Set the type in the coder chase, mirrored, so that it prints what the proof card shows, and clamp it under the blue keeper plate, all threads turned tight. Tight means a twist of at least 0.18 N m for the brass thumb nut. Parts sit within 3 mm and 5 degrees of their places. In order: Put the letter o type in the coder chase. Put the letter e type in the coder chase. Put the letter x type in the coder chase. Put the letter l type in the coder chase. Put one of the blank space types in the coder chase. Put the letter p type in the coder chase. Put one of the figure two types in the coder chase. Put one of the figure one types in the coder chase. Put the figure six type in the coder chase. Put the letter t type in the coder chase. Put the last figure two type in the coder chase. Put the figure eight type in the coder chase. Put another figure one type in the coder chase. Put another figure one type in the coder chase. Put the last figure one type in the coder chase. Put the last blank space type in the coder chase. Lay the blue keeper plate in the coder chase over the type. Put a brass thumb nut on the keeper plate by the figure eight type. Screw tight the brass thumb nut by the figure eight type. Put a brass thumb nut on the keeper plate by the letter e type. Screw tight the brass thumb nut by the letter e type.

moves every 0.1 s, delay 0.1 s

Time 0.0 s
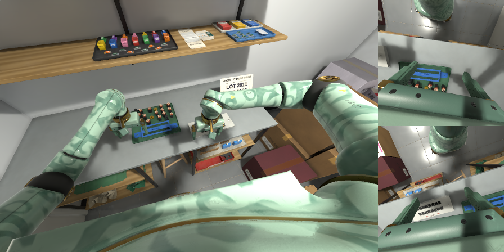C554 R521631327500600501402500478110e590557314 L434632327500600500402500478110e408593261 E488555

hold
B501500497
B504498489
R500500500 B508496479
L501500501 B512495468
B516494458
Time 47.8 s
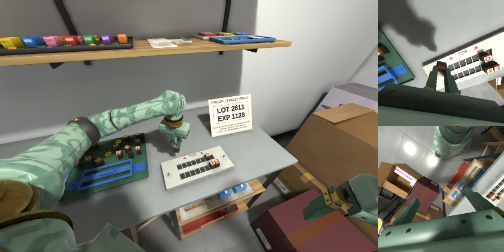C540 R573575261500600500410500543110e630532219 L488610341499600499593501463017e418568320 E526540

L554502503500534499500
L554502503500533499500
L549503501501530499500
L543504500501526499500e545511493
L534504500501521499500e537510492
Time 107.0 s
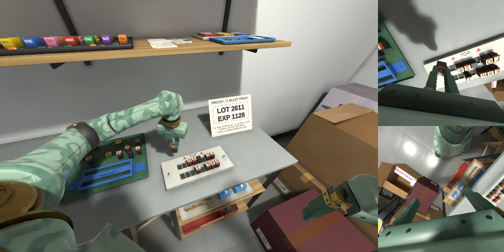C540 R573575261500600500410500543110e630532219 L486610340500600499595500470017e417571318 E526540

L543501498500537499500e545516505
L542502498500536499500e542510503
L538502497501532499500e537503503
L533503497501528499500e532503501
L527504497500523499500e525503500
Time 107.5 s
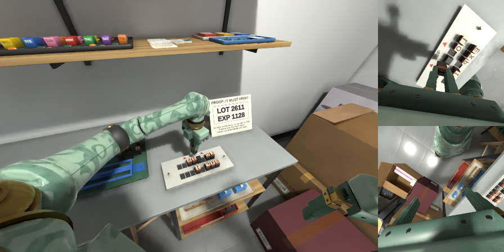C540 R573575261500600500410500543110e630532219 L507611340500600499559500419017e439576321 E526540

L521504498500518500500e519500500
L515505498501513500500
L510505498501509499500
L505504498500505499500
L502501499500502500500
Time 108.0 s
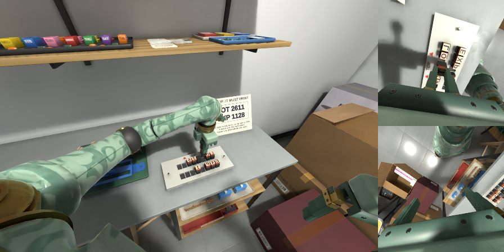C540 R573575261500600500410500543110e630532219 L516614339500600499535500406017e449578321 E526540

L501499500500501500500
hold
hold
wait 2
L500502499
L499506499
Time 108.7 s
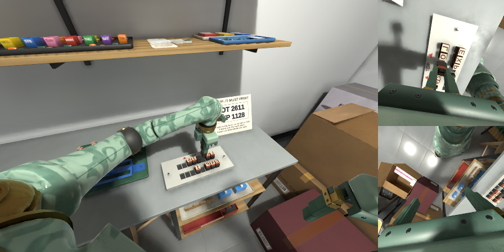C540 R573575261500600500410500543110e630532219 L517614339500600499534499406017e450578320 E526540

L499513499
L500518500
L500518500
L499514500
L499510500
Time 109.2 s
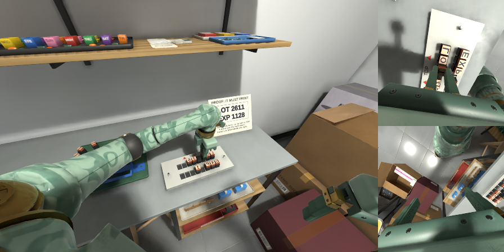C540 R573575261500600500410500543110e630532219 L517622339500600499534499406017e450583318 E526540

L500508499
L500507499
L500507499
L500505500
hold
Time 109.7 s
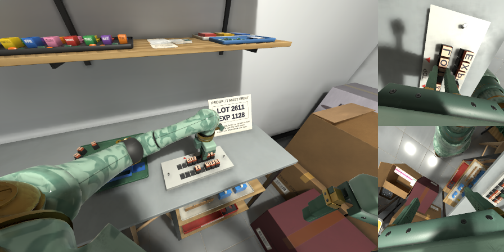C540 R573575261500600500410500543110e630532219 L517626338500600499534499406017e450586316 E526540

L500500500
hold
L500500500500501500510
L500500500500501500509
L500500500500500500500
hold
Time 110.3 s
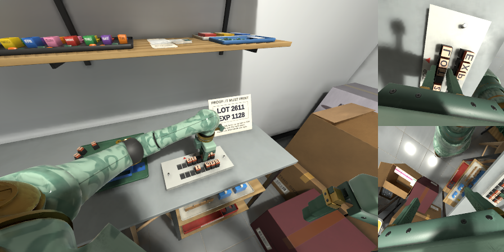C540 R573575261500600500410500543110e630532219 L517626339500600499533499406026e450586315 E526540

L500498499
L500491499
L500485500
L500488500
hold
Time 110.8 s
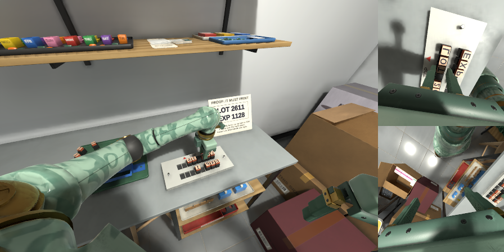C540 R573575261500600500410500543110e630532219 L517622339500600499534499406026e450584317 E526540

L499499499
hold
hold
Le498493504
Le494483510
L500499500e492477513
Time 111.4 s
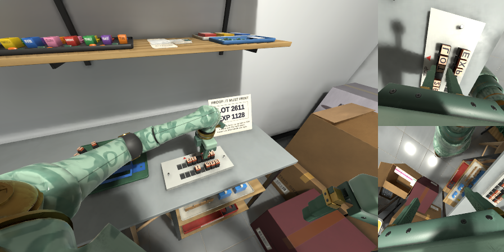C540 R573575261500600500410500543110e630532219 L517622338500600499534499406026e450583318 E526540

L500499500e493475513
Le494475512
hold
hold
hold
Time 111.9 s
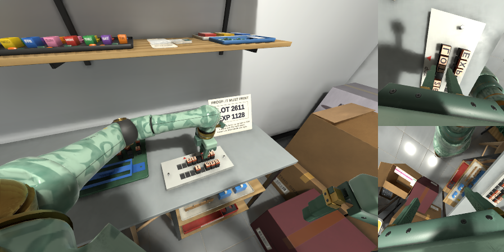C540 R573575261500600500410500543110e630532219 L517622338500600499534499406026e447571324 E526540

L491495500500496500500
L480491500500491500500
L467491501500486500500
L457493501500481500500
L447494501500476500500
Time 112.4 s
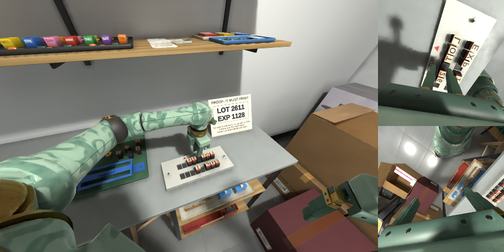C540 R573575261500600500410500543110e630532219 L509619339500600500544500410026e439569324 E526540

L439495501500473500500
L436496501500472500500
L436496500499472501500
L436496501499472501500
L436497501499472501500
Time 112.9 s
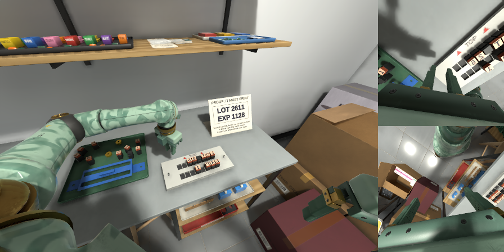C540 R573575261500600500410500543110e630532219 L476617339500600500583500444026e410563317 E526540

L436498501500472500500
L436498501500472500500
L436499501500472501500
L437499500499472501500
L437500501500472500500
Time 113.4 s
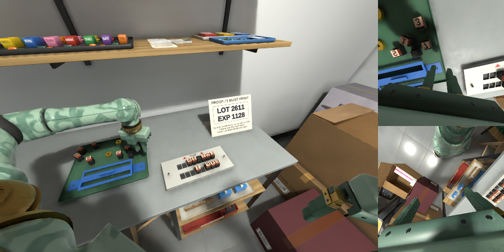C540 R573575261500600500410500543110e630532219 L443616339500600500600500492026e386552301 E526540

L436500501500472500500
L436501501500472501500
L437501500500472501500
L437502500500473500500e489482474
L436502501500473500500e492488479
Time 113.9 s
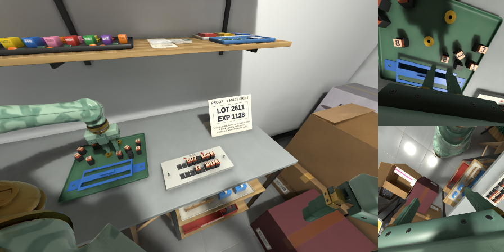C540 R573575261500600500410500543110e630532219 L410616340500600500591501542026e375538283 E526540

L437502501500472500500
L438503501500472501500
L444504500500475501500
L451504500500479501500
L460505500500483500500
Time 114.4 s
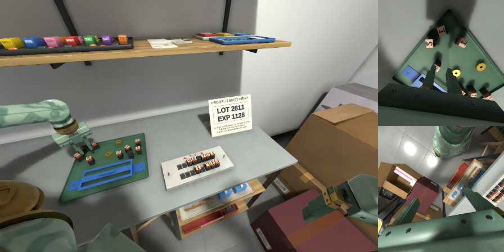C540 R573575262500600500410500543110e630532219 L378618340500600499561501579026e372533275 E526540

L469506501501486500500
L478508500500490501500
L485508500500493501500
L492505500
L495501500500498500500
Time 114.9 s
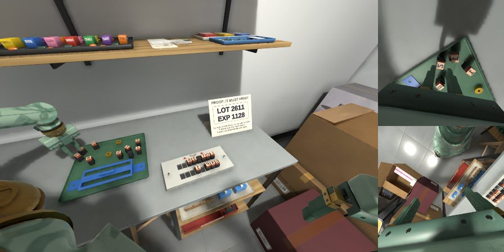C540 R573575262500600500410500543110e630532219 L366622340500600499544501590026e372534277 E526540

hold
hold
hold
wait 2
L500504499
L500509499501500500500
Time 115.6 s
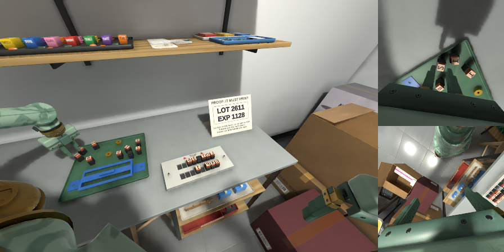C540 R573575262500600500410500543110e630532219 L364622340500600499543501590026e372534277 E526540

L500512500
L500511500
L501508500
L501505500
hold
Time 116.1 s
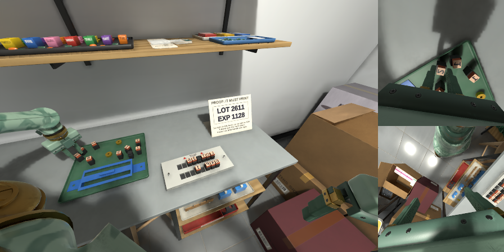C540 R573575262500600500410500543110e630532219 L365627340500600500543500590026e373536278 E526540

L500501499500500501474
hold
L500499499500500500500
hold
L499498500
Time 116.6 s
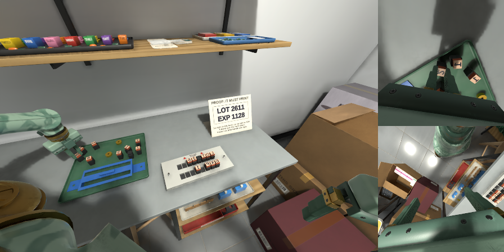C540 R573575262500600500410500543110e630532219 L365628340499600500543501590017e373536279 E526540

L500492500
L500483500
L500472499
L501466499
L509472498500499500500
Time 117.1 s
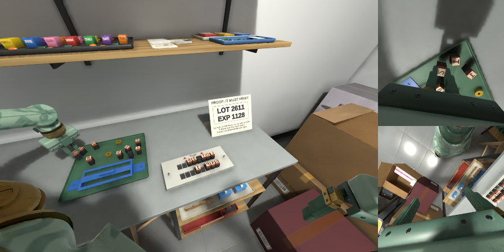C540 R573575262500600500410500543110e630532219 L365623340499600500543500590017e372534276 E526540

L518484497500497500500
L531492495500495500500
L541494493499493499500e499497495
L551494491499491499500
L558495491500490499500
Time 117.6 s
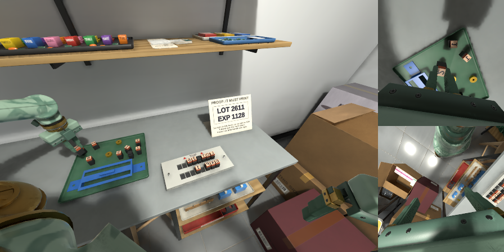C540 R573575262500600500410500543110e630532219 L376613338499600500536501593017e371529272 E526540

L561496490500490500500
L561496490500490499500
L561497490499490499500
L562498490499490499500
L562498490500490499500
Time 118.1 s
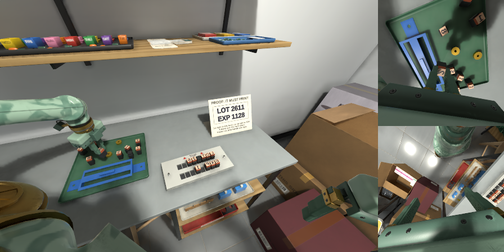C540 R573575262500600500410500543110e630532219 L404611334499600500521500598017e373529276 E526540

L561498490500490499500
L561499489500489500500
L561499489500489500500
L561500490500489499500
L561500490499490499500e534541540
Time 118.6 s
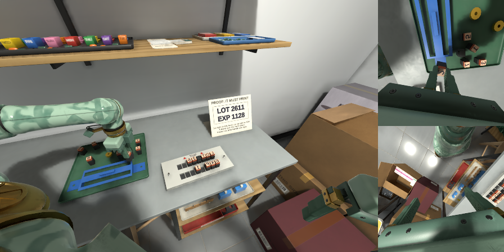C540 R573575262500600500410500543110e630532219 L439610328499600500501500600017e379544291 E526540

L561500490500490500500
L562500490500490500500
L561501490500489499500
L559502489500489499500
L554502490500491500500
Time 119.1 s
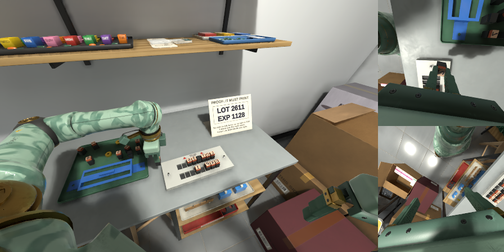C540 R573575261500600500410500543110e630532219 L471610324499600499482500598017e401562312 E526540

L548503491500492500500
L538503493500493499500
L530504494500495499500
L521506496500496499500
L514507498
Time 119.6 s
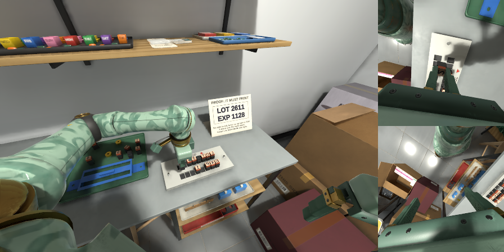C540 R573575261500600500410500543110e630532219 L494612320499600499469500595017e423566322 E526540

L508505498500498499500
L504502499
hold
L500499499
L500499499
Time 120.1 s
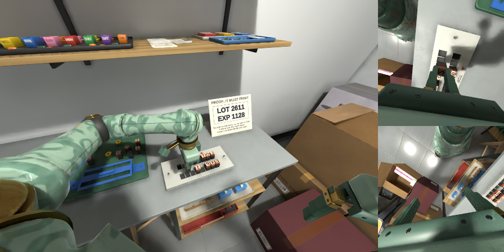C540 R573575261500600500410500543110e630532219 L499614319500600499466501594017e427568323 E526540

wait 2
L499502499
L499506499
L500513499e500512495
L500518499e501516493
L500518500
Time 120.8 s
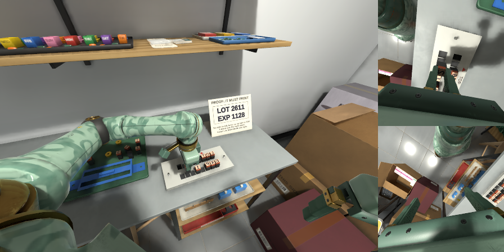C540 R573575261500600500410500543110e630532219 L499617319500600499466501594017e427570322 E526540

L500514500
L500510500
L500508499
L500507499
L499507499
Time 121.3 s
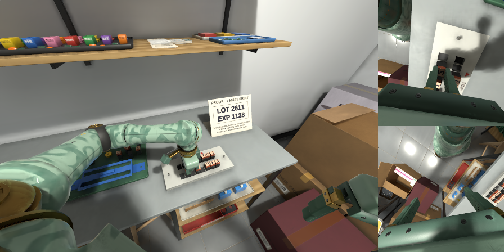C540 R573575261500600500410500543110e630532219 L499624319500600499466501594017e427575319 E526540

L500505499
hold
L500500500
L500500500500500500500
L500500500500500500510
L500500500500500500509
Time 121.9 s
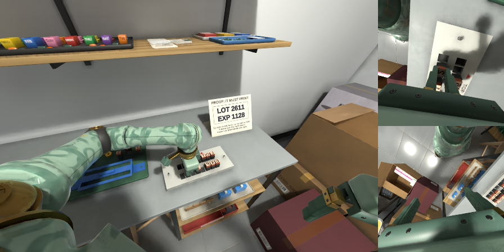C540 R573575261500600500410500543110e630532219 L499626319500600499466500594017e427576319 E526540

hold
hold
L500498499
L499491499
L498484500
L491483501
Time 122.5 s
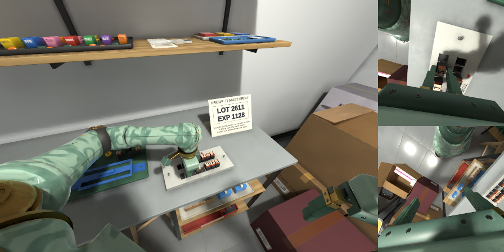C540 R573575261500600500410500543110e630532219 L499626319499600499466501594026e427576319 E526540

L481486502500499500500
L466489505500498500500
L455492507500498500500
L445494508500498500500e447487479
L438495509500497501500e443483472
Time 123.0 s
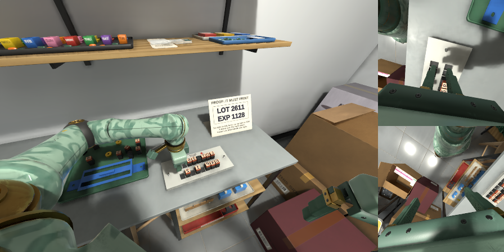C540 R573575261500600500410500543110e630532219 L486618321500600500464500593026e414569317 E526540

L434496509499497501500
L434496510499497500500
L434497509500497500500
L434498510
L434499510500498501500
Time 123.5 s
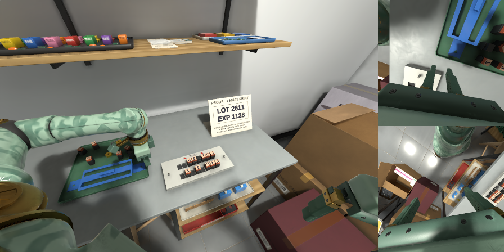C540 R573575262500600500410500543110e630532219 L456616325500600499460501592026e386555299 E526540

L435499510500497501500
L434500509500497501500
L434501509500497500500
L434502509500497500500e492476474
L436502509
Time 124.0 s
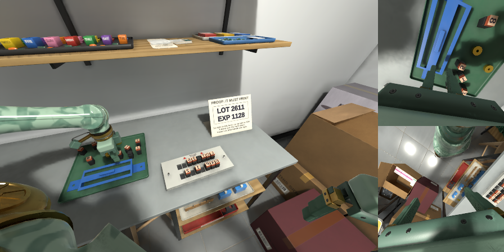C540 R573575262500600500410500543110e630532219 L418616331500600499455501589026e374532281 E526540

L441503509500498501500
L448504508500498501500
L459505506500498500500
L468506504
L477508503501499501500
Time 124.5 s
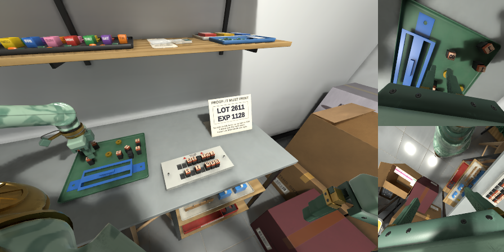C540 R573575261500600500410500543110e630532219 L391618334500600499452501588026e373527275 E526540

L484509502
L491507501
L495504500
hold
hold
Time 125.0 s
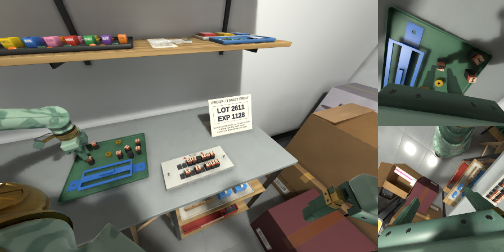C540 R573575261500600500410500543110e630532219 L382622336499600500451500587026e372528275 E526540

hold
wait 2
L500504500
L500509500
L501511500
L501511500
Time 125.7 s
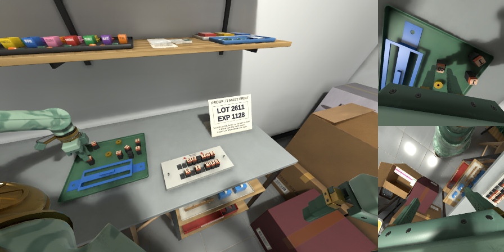C540 R573575261500600500410500543110e630532219 L381624336499600500451500587026e373529276 E526540

L500509500
L499505500
L500502499
L500500499500499500474
L500500500
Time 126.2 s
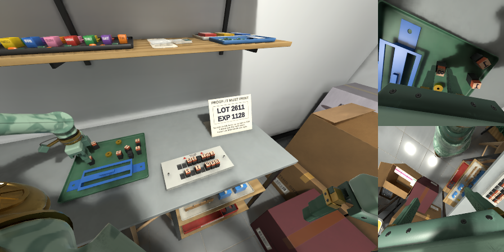C540 R573575261500600500410500543110e630532219 L382628336499600500451500587026e373531277 E526540

hold
hold
L500498499
L500492499
L500483500
L500472500
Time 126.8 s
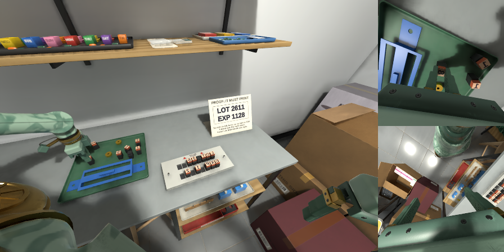C540 R573575261500600500410500543110e630532219 L382627336499600500450500587017e373530277 E526540

L502466499e498489488
L509472498500501499500
L519483496
L531491494499501500500
L542493493499502500500
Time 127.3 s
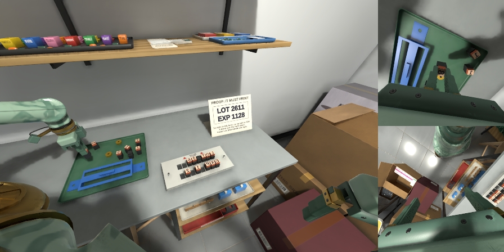C540 R573575261500600500410500543110e630532219 L385614335500600500451500587017e372525272 E526540

L553494491500503500500
L559494490500503500500
L562496489500503499500
L562496489499503499500
L562497488
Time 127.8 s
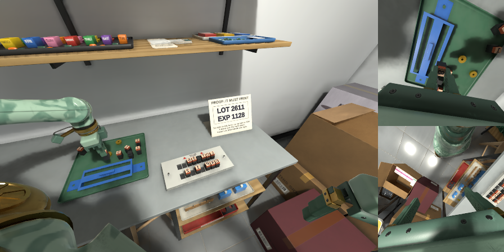C540 R573575261500600500410500543110e630532219 L409611331499600500454500589017e373527277 E526540

L563498489500502500500
L563499489500503499500
L563499489500503499500e525554538
L562499489500503500500e533551540
L562499490500503500500
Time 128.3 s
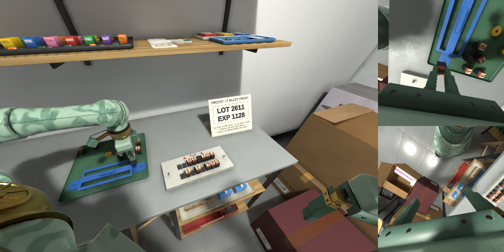C540 R573575261500600500410500543110e630532219 L445610325499600499459501591017e381548294 E526540

L563501489500503500500
L562502488500502500500
L556502489500502500500
L548502491500502499500
L539503493500502499500
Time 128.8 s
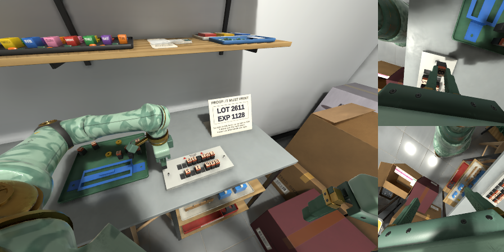C540 R573575261500600500410500543110e630532219 L477610320498600499464500593017e407566314 E526540

L531504494
L522506495
L514507497
L508505498500501499500
L504503499
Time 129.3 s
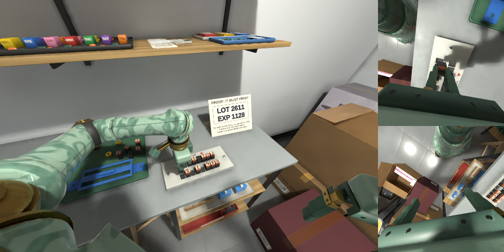C540 R573575261500600500410500543110e630532219 L492613317499600499465500594017e421570320 E526540

L502501499
hold
hold
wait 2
L499502499e501505498
L499506499
